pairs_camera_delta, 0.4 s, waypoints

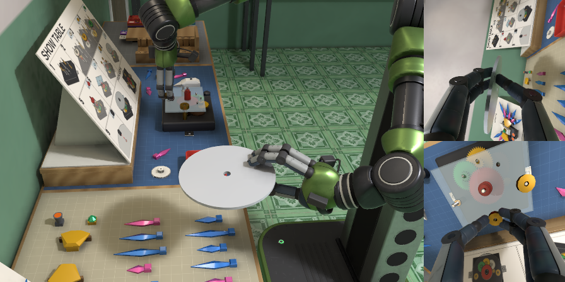R -120 -133 1176, -1 84 55, -11 54 -83, 14, tips 0 -17 145, 12 15 146, -12 14 146. L 80 38 751, -91 -36 20, -18 78 60, 0, tips 0 9 144, 12 -7 146, -12 -6 146. Base. Camera 625, 2 -83 -56

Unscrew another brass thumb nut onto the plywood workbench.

R: position x=-1 y=-1 z=-1 rotation rx=+1.2 ry=-32.1 rz=-20.7 grip=-14 thumb thumb_x=+0 thumb_y=+23 thumb_z=-11 index index_x=+0 index_y=-17 index_z=-7 middle middle_x=+0 middle_y=-16 middle_z=-7 | L: position x=+0 y=+0 z=+0 rotation rx=+0.0 ry=-0.1 rz=+0.1 thumb thumb_x=+0 thumb_y=-26 thumb_z=-15 index index_x=+0 index_y=+27 index_z=-17 middle middle_x=+0 middle_y=+22 middle_z=-12 | base forward=+0 left=+0 turn_left=+0.0
